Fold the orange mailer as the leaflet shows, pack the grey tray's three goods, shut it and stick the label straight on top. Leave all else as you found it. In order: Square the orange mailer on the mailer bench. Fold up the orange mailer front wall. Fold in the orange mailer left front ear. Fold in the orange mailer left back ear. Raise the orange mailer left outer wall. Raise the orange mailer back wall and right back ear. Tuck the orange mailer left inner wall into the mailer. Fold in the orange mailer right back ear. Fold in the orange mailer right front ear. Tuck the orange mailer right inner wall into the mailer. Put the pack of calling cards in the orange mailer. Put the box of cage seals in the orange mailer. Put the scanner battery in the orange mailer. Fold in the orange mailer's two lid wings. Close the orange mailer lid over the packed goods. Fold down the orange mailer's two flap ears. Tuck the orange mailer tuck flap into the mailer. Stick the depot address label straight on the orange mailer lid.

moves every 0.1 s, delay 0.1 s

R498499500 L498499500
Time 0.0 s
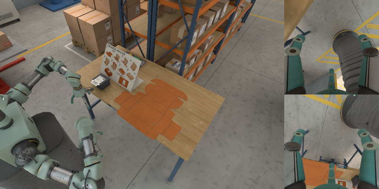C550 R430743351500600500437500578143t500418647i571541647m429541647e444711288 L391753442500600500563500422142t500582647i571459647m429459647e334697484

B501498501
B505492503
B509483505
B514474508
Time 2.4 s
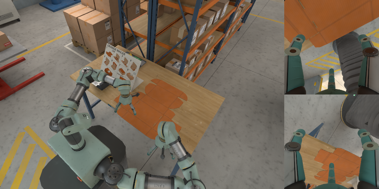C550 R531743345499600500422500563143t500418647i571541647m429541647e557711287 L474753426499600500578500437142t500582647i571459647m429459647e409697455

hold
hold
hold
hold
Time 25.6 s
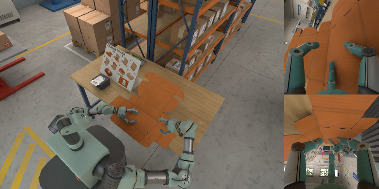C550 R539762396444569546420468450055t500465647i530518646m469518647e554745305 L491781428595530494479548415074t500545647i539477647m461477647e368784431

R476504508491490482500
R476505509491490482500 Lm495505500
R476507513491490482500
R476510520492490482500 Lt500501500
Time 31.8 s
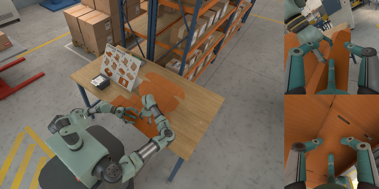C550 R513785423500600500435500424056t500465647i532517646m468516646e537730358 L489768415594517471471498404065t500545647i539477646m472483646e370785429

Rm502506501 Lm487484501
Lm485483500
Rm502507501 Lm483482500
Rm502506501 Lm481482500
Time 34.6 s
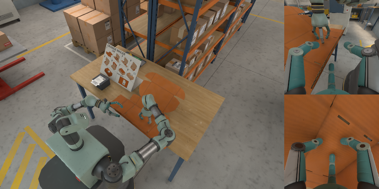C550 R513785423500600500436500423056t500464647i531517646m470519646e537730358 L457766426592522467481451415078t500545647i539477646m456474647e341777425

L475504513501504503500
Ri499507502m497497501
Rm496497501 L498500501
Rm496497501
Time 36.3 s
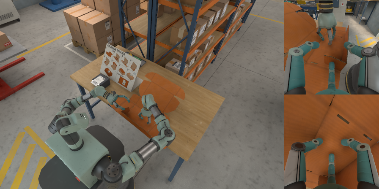C550 R512785423500600499436500423055t500465646i529521646m469517646e537730358 L472764436584530456473452416075t500545647i539477646m460477646e360770441

Ri507497502 L509502479503512505500
L504501488
Ri507496502 L497499504499498499500m500501501
Rm496501502 L489497523497489495500
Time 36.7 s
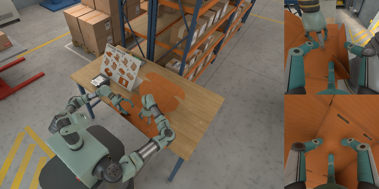C550 R512785423500600500436499424056t500465646i530520646m468516647e537730358 L476764428575538446464454419073t500545647i539477646m463477646e369767445

Rt500499501i507495502 L478497534496485493500e468510484
Rm496502502 L466499534496485493500m499501500
Rt500499500i508494501 L461505529496489494500m498500500
Rm496503501 L463515529498494496500
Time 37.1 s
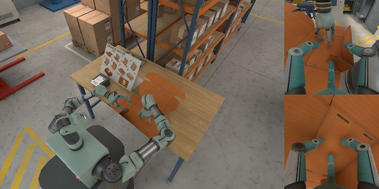C550 R512785423500600500435500424056t500465647i530520647m468516647e537730358 L470763438585530456473452416073t500545647i539477646m463478647e358770440

L471521532500497498500
Rm497504501 L478523535502498500500
Ri505496502m497504502 L489520538504496500500
Rm497504502 L502514543507493501500
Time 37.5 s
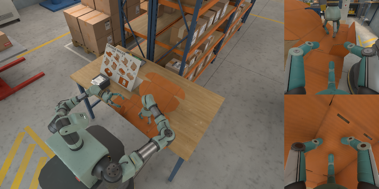C550 R512785423500600500435500424057t500465646i533517646m468516646e537730358 L458770450589526461477452415074t500545647i539477646m461478647e348770436

Ri503497502m498504502 L512509546510491501500
Ri502498502m498505502 L516507548511490502500
L523505544511491502500
L536503537509492501500m498498499
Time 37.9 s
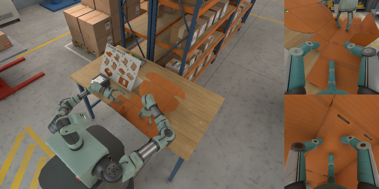C550 R513785423500600500435500424058t500464647i534515647m467517647e537730358 L460775467592530473486462409072t500545647i539477646m463480647e353769439

Ri501500501m499505501 L550500530508493501500m496496499
Ri500500501m500505501 L559498525507493501500m495495500
Ri500501501 L553497515506495501500m494494500
Ri499501502 L538496502504497500500m498498500e533503503
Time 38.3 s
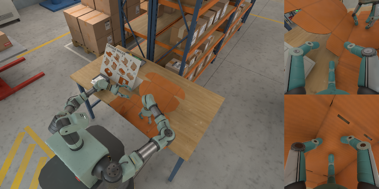C550 R513785423500600500435500424058t500464647i534515647m467517647e537730358 L473775479593533484494470405072t500545647i539477646m464479646e369768444

Rt500501500i498502501m501502501 L523496491m500501500
Rt500504499i493499499m506498499 L516497485
Rt500508498i488497497m511495497 L511491481
Ri487497497m512495497 L504480477
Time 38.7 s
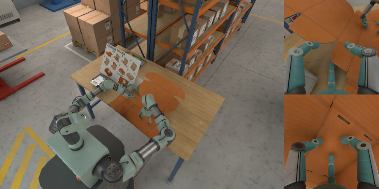C550 R513785423500600500435500424058t500465646i534516646m467518646e537730358 L487774479593534488497475403074t500545647i539477646m460477646e377769445

Ri491498499m509496499 L500470472498499501500
Rt500501501i498499501m502498501 L502467469495498503500
Rt500499501i502501501m498501501 L512470467493498505500
Rt500499501i503502502m497502502 L522478467491499508500m502502500
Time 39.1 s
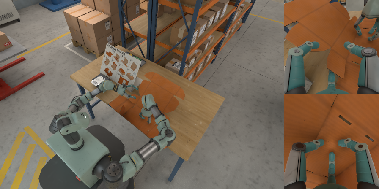C550 R513786424501600501436501424041t500469645i524513644m477514644e538731357 L488766470593535489499472404075t500545647i539477646m459476646e374767446

Rt500498501i504503502m496503502 L530488471491501509500
Ri505503502m495503502 L534498477490503510500m503503500e541489507
Rt500497501i505504502 L532506484492504510500m503504500e540491504
L527509490494504508500m503504500
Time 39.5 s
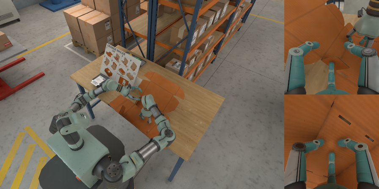C550 R513786424501600501436502424041t500469645i524513644m476513644e538731357 L496761461589543485502463407075t500545647i539477646m460475646e384763449

Ri506504502m494504502 L518508494497503505500
L510504497
L496498501501500499500
L479490506503497494500m499500501
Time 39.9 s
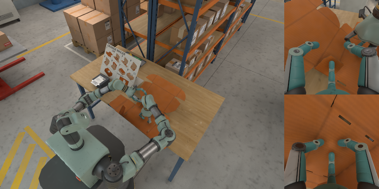C550 R513786424501600501436502423042t500469645i524513644m476513644e538731357 L504764457584549478502457410072t500545647i539477646m463479646e393760449

L467489514504495491500
L463494520504495490500m498499500
L471498520503496492500m499498500
L484500512
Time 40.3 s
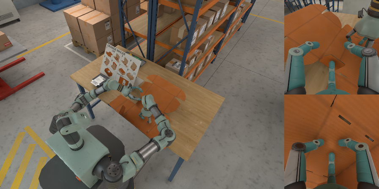C550 R513786424501600501436502423043t500468645i525513644m475514644e538731357 L495761462589543484502461408073t500545647i539477646m462479647e382763449

hold
hold
hold
hold
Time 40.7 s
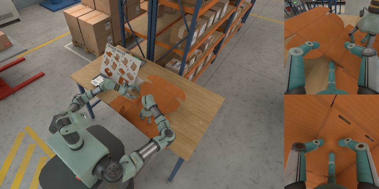C550 R513786424501600501436501424044t500468645i525514644m475514644e538731357 L491762465591539486502462408073t500545647i539477646m462478647e378764448

hold
L502499498
hold
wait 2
L487502503500499497500
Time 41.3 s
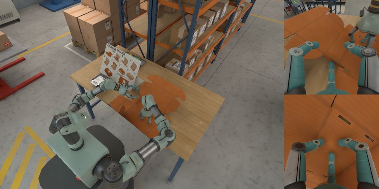C550 R513786424501600501436501423044t500468645i525514644m475514644e538731357 L491762465591539486503461408074t500545647i539477646m462477647e378764448

L473506505499499495500
L461509501497498493500e464518483
L458509494496498493500
L457510489495498493500
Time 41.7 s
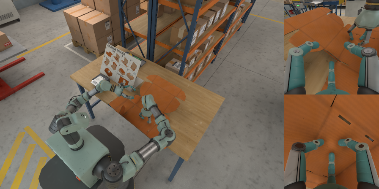C550 R513786424501600501436501423044t500468645i525514644m475514644e538731357 L482764466593533487502459409074t500545647i539477646m462477647e370768445

L457509487495498493500
L457509487495498493500
L460509487495498493500
L473506491
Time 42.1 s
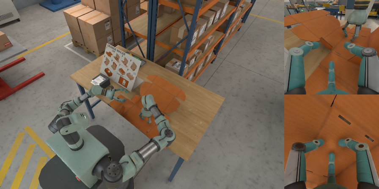C550 R513786424501600501436501423044t500468645i525514644m475514644e538731357 L465767462596524488500453412074t500545647i539477646m462477647e353773436

hold
L498499499499500499500
hold
hold
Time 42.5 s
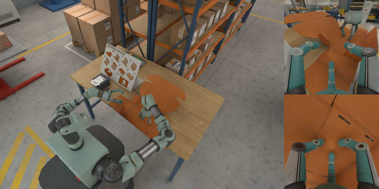C550 R513786424501600501436501423044t500468645i525514644m475514644e538731357 L460769461597520488500451413074t500545647i539477646m462477647e347775430

R500504496 L508495503501501507500
R500501496 L515491508503502514500
L519487513504503519500
R501501497t500497501m496503502 L519488514503503521500
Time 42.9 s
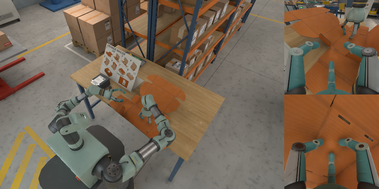C550 R513786423501600501436501423046t500467645i526515645m474515645e538730357 L463767463594530487503453412074t500545647i539477646m462477647e349771435

L518488514503502521500
Rt500498501 L518487513503502520500
L519487513503502520500
L519488513503502520500
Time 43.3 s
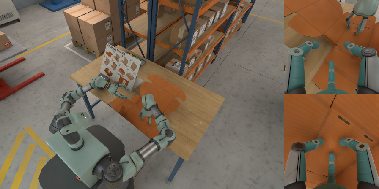C550 R513785423500600500436501424049t500466646i527516645m473515645e538730357 L470764468583554485512458410074t500545647i539477646m462477647e359758448

L520491514504502519500
L520496514503502517500
L520513518502502512500
L519530519
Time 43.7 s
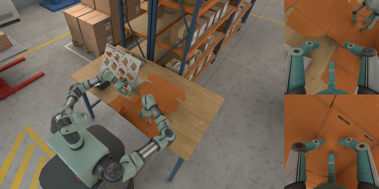C550 R513785423500600500436501424049t500467646i528516645m473515645e538730357 L477763474568572486518465408074t500545647i539477646m462477647e374745456

L514540514
L507537506e509522492
L501528499
L499519496
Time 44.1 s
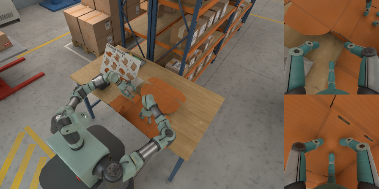C550 R513785423500600500435501424049t500466646i528516645m473515645e538730357 L481776478565574485518466408074t500545646i539477646m462477647e382747456

L496507494
L492502491
L491499489m498500500
L491498489m497500500
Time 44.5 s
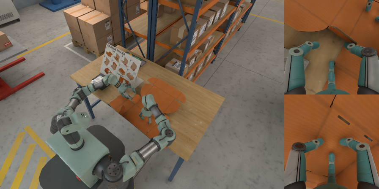C550 R513785423500600500435500424049t500466646i528516645m473515645e538730357 L480780476565574486518466408072t500545646i539477646m463478647e380751455

L496493492
L498486495500500500500m495500500
L492475490
L484468482m498500500
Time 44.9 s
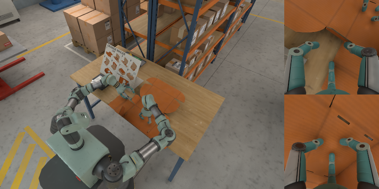C550 R513785423500600500436500424050t500467646i529516645m473516646e538730357 L478777474565574486518466408074t500545646i539477646m461478647e377751455

L485475482m501500500
hold
hold
hold
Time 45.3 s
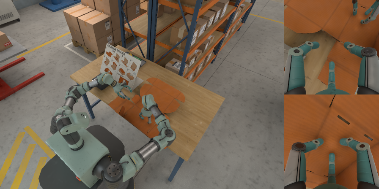C550 R513785423500600500436500424050t500467646i529516645m473516646e538730357 L473769469566574486518466408074t500545647i539477646m461478647e372747455

hold
hold
L500498499
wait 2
R500506498 L500498499
R500509498
hold
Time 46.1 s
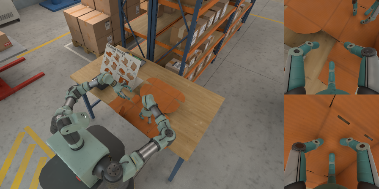C550 R513785423500600500436500424050t500467646i529516645m473516646e538730357 L473769470566574486518466408074t500545647i539477646m461478647e372747455

hold
hold
R500505497 L506486507500499500500
R500502497 L511476514500498500500
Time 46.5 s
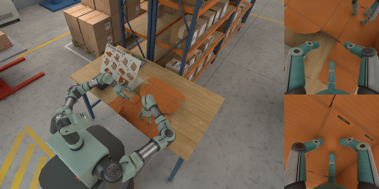C550 R513786423500600501435501424050t500467646i529517645m473517645e538730357 L473769469566574486518466408074t500545647i539477646m461478647e372747455

L517491521
L518519521
L513537514
R500502498 L506537506
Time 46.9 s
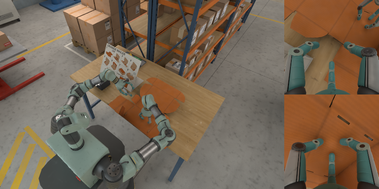C550 R513785423500600500436500423050t500466646i529516645m473516645e538730357 L478767476566574487520466408074t500545647i539477646m461478647e378745457

L501527499e503518493
L498518496
L495508492
L492501489
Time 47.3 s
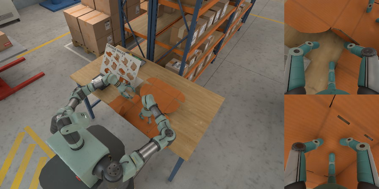C550 R513785423500600500436500424050t500467646i529516645m473516645e538730357 L480779478566574487520466408074t500545647i539477646m461478647e380751455

L494493491
L497486495
L490475487m498499500
L481469476m499500500
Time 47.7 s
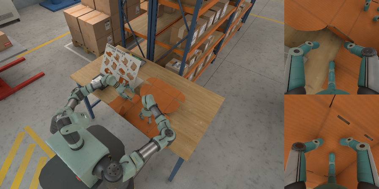C550 R513785423500600500436500424050t500466646i529516645m473516645e538730357 L478778475566574487520466408073t500545647i539477646m462478647e377751454

L482475478
hold
L499497496
hold
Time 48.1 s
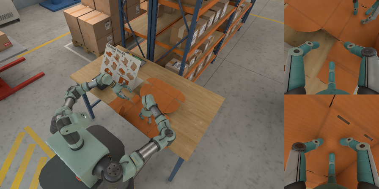C550 R513785423500600500436501424050t500466646i529516645m473516646e538730357 L472770469566574487520467408074t500545647i539477646m461478647e370748455

hold
R500506498 L500498499
R500509498
hold
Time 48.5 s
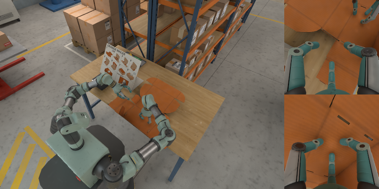C550 R513785423500600500436500424050t500467646i529516645m473516645e538730357 L472770469566574487520466408074t500545647i539477646m461478647e370748455

hold
hold
R501509497 L486500490499499493500
L471500480498498486500
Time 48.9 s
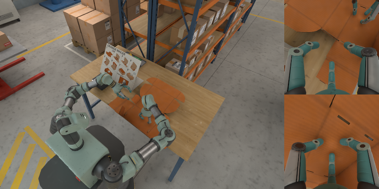C550 R513786423500600501435501424050t500467646i529517645m473517645e538730357 L472769469566574487520466408074t500545647i539477646m461478647e370748455

R500509497 L459500473498497481500e436528470
L459499471497497480500
L460500471497497480500
L461500472497498480500e439507460
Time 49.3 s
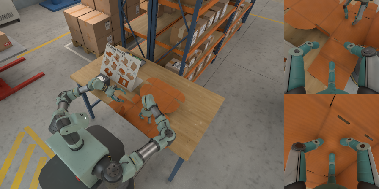C550 R513786423501600501435501424050t500466646i529516645m473516645e538730357 L460769461580559488515460410074t500545647i539477646m461478647e350756446

L462500473498498481500
L464500474498498482500
L466502475497498483500
L466505475497498483500
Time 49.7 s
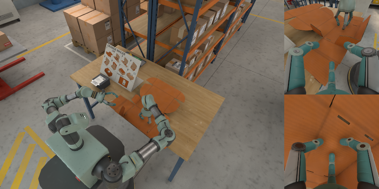C550 R513786423500600501436501424050t500466646i529517645m473516645e538730357 L446768451592537489507454411074t500545647i539477646m461478647e328758431

L474517481498498487500
L485532489499499493500
L496537497
L502533501
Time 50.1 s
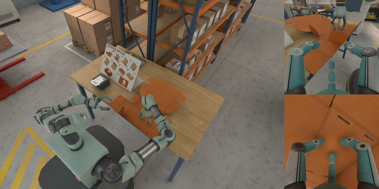C550 R513786423500600501436501424050t500466646i529516645m473516645e538730357 L436774445597521490502451413074t500545647i539477646m461478647e319766414

L507520506
L512508512
L515500517
L516498518
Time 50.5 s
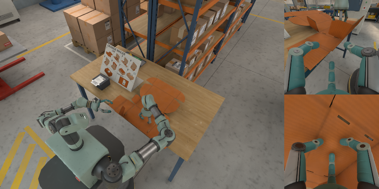C550 R513786423500600501436501424050t500467646i529517645m473516645e538730357 L438783447597520490501451413074t500545647i539477646m461478647e323772412

L513491514
L507481508
L507468503500501500500
L512457500500503500500
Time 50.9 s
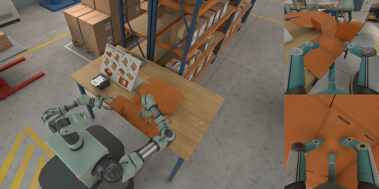C550 R513786423500600501436501424050t500467646i529517645m473516645e538730357 L442780452597520490501451413074t500545647i539477646m461478647e328772418

L520451498500507500500
L526450496500511500500m502500500
L532455492500513500500
L538461489500513500500m504501500
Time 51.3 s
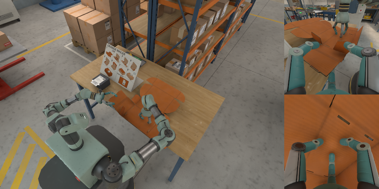C550 R513786423500600501436501424050t500467646i529517645m473516645e538730357 L448764452596521482494451413075t500545647i539477646m459477647e332765429

L542469482500511500500m504501500
L544476477500509500500
L543485472500506500500m504501500
L542493470500504499500m504502500
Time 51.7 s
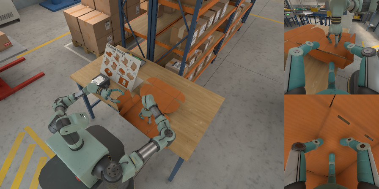C550 R513786423500600501436501424050t500467646i529517645m473516645e538730357 L463752446592521468482451415075t500545647i539478646m460476647e347764440

L540501470
L537506470
L527506477
hold
